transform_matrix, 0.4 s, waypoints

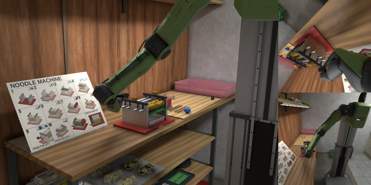R 40 -604 172, -90 -37 23, -14 -26 -96, 6, tips 16 33 124, 16 63 125, 7 45 63, -10 43 56. Base. Camera 956 225 469, -77 -61 -22, -62 78 0
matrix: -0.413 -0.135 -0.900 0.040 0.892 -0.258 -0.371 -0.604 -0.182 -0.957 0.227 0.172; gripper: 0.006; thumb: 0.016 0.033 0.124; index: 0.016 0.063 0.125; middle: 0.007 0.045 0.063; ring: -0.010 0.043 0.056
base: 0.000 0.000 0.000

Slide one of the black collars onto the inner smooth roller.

matrix: -0.478 -0.021 -0.878 0.032 0.866 -0.178 -0.468 -0.609 -0.147 -0.984 0.103 0.115; gripper: 0.000; thumb: 0.017 0.049 0.119; index: 0.018 0.047 0.120; ring: -0.010 0.042 0.056
